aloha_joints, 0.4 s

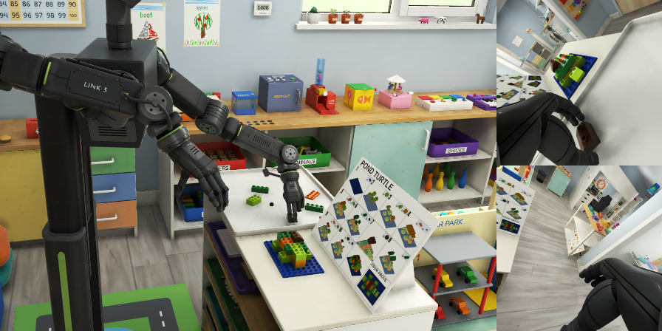R joints 56 139 -60 144 83 -44 46, 278 -442 421, -1 0 -100, 92 -39 -1, 81, tips 13 -10 103, 18 89 104, 3 90 105, -11 90 102, -24 88 86. L joints 42 21 -41 32 87 -62 -107, 562 222 24, 14 1 -99, -7 100 0, 46, tips 12 -10 104, 20 -68 105, 6 -68 105, -8 -34 55, -18 -33 49. Torso joints 837. Base. Camera 311 -1398 910, 5 92 -40, 100 -4 5
[0.739, 0.370, -0.714, 0.556, 1.522, -1.075, -1.875, 0.57, 0.012, -0.010, 0.104, 0.020, -0.068, 0.105, 0.006, -0.068, 0.105, -0.008, -0.034, 0.055, -0.018, -0.033, 0.049, 0.971, 2.429, -1.053, 2.514, 1.443, -0.763, 0.808, 1.00, 0.013, -0.010, 0.103, 0.018, 0.089, 0.104, 0.003, 0.090, 0.105, -0.011, 0.090, 0.102, -0.024, 0.088, 0.086, 0.837, 0.000, 0.000, 0.000]

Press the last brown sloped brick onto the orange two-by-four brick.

[0.716, 0.440, -0.722, 0.737, 1.498, -1.104, -1.742, 0.57, 0.012, -0.010, 0.104, 0.020, -0.068, 0.105, 0.006, -0.068, 0.105, -0.008, -0.035, 0.055, -0.018, -0.032, 0.050, 0.971, 2.429, -1.053, 2.514, 1.443, -0.763, 0.808, 1.00, 0.013, -0.010, 0.103, 0.018, 0.089, 0.104, 0.003, 0.090, 0.105, -0.011, 0.090, 0.102, -0.024, 0.088, 0.086, 0.837, 0.000, 0.000, 0.001]
